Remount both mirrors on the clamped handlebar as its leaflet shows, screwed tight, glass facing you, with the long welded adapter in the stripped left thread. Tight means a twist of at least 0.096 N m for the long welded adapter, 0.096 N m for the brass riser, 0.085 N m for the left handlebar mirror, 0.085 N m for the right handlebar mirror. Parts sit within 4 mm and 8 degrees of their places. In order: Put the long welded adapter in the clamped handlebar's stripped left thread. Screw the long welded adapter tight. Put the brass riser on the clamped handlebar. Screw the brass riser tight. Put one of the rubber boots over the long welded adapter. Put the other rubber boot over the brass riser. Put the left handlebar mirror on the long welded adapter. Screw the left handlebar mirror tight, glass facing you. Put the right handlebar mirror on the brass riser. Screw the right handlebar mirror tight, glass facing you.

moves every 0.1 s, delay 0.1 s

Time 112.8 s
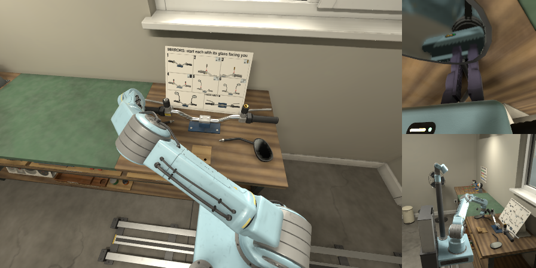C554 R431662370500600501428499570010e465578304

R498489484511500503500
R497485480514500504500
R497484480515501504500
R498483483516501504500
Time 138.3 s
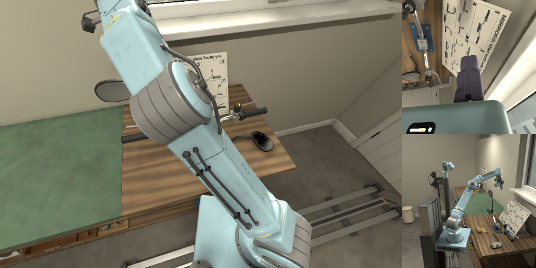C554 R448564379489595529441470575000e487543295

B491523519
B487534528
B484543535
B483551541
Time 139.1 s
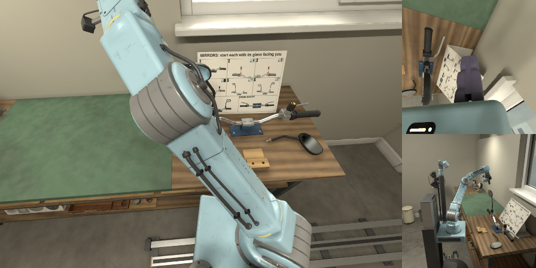C554 R448564379489595529441470575000e492543297

B491555542
B494548537
B497539531
B498529523
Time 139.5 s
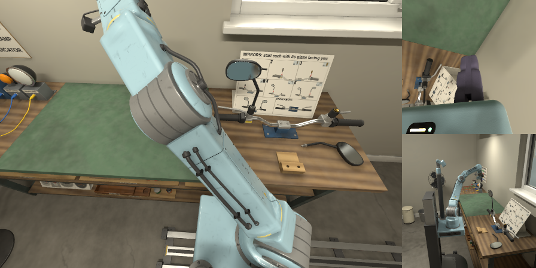C554 R448564379489595529441470575000e490543296

B499517514
hold
hold
hold
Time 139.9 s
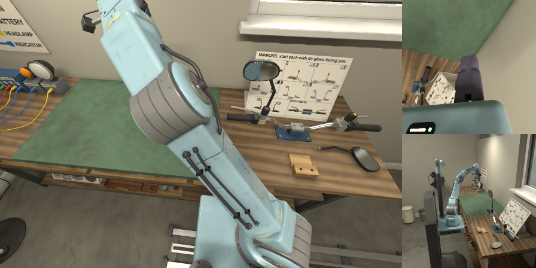C554 R448564379489595529441470575000e487543295

hold
hold
hold
R506502498499499500540
R514504495497499500540
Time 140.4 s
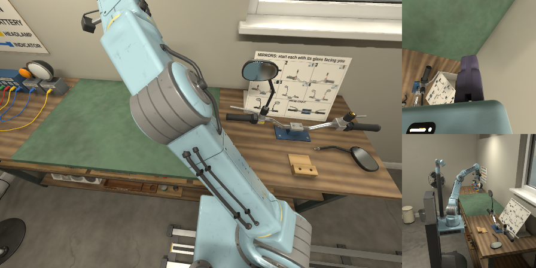C554 R448564379489595529441470575000e487543295

R527505490495498500540
R538509486492497499540
R549511482490496499540
R555513480489495499536
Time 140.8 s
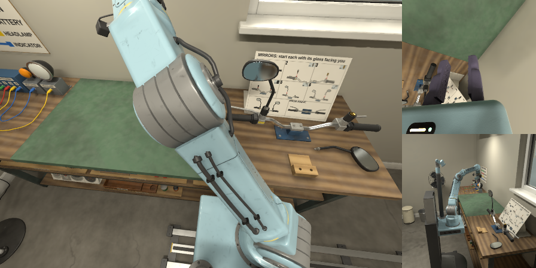C554 R459566375488597521438476575036e493537290

R557514479488494499500
R557514479488495498500e527483492
R557514480488495498500e526486493
R558513479488495499500e528487496
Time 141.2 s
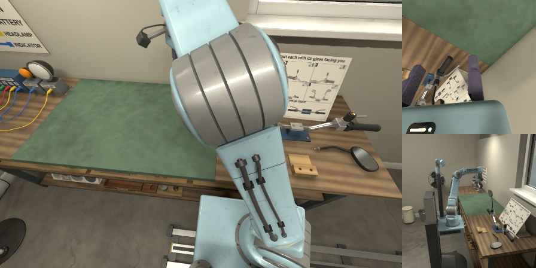C554 R483573366488599504432489573072e506527284

R558513479488495499500e527489498
R558514479488495498500
R558514479489495498500
R559514480489494499500
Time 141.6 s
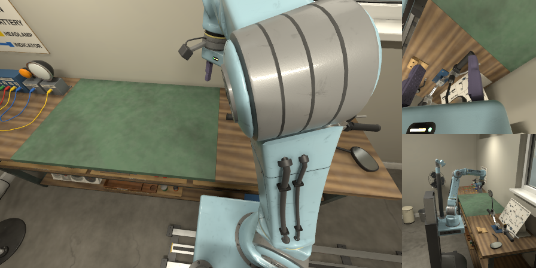C554 R508579356489598485427502568072e518522282

R558515481491494499500
R557517483493494499500
R557519484496493499500e513498502
R557521485498492499500
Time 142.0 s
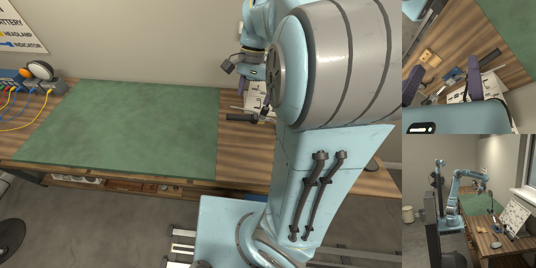C554 R534586347492595471421511560072e528520282

R557523486500492499500
R557524487502492499500
R556524487504491500500
R556524488505491500500
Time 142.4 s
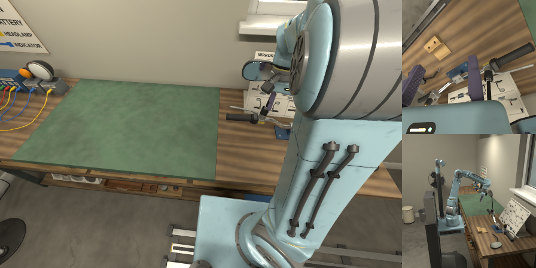C554 R558596340496595470414512550072e533519283

R556525489505491500500e509503513
R556525489505491500500e509505519
R557525488505491500500
R557525488505491499500
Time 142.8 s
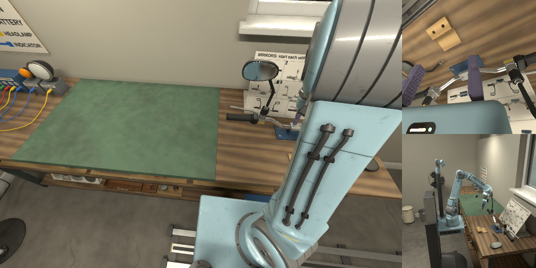C554 R582607334498597476408507538072e539520289

R558526489505491499500
R557525489505491500500
R558525488505491500500
R557525488505491500500
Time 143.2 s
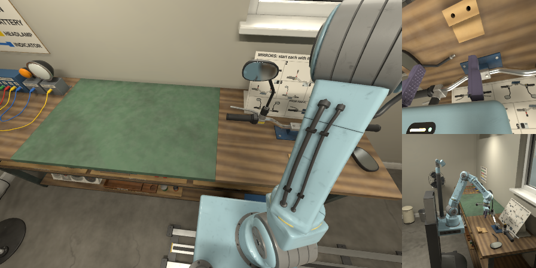C554 R610619327500599483403503523072e553525302

R557525489505491500500e541517521
R558525489505491500500e544519518
R557525488505491500500e548519512
R558525488505491499500e551520507
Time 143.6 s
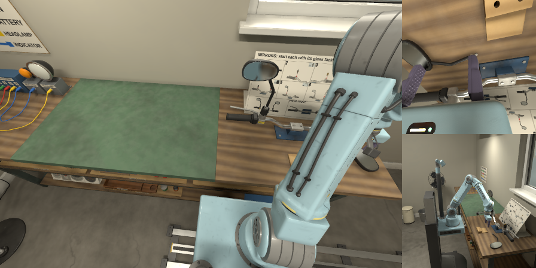C554 R631629322500599489401501511072e567531308

R558526488505491499500e553522503
R557526488505491500500e553525499
R550526489505492500500
R540526492504494500500
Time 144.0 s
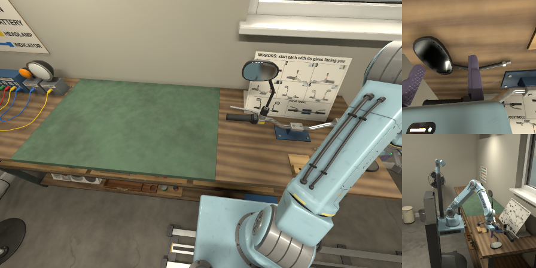C554 R658642315500600497400500495072e595543309

R528520495503496500500
R517514498
R507507499
hold
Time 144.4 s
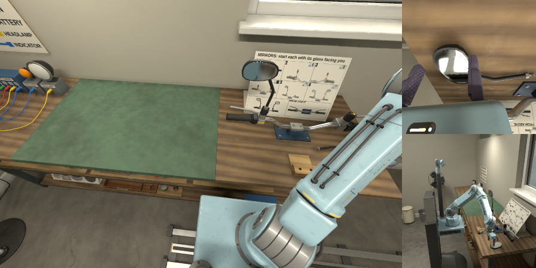C554 R668649313500600500400500490072e603549308

hold
R501500501
hold
R500501500500499500500
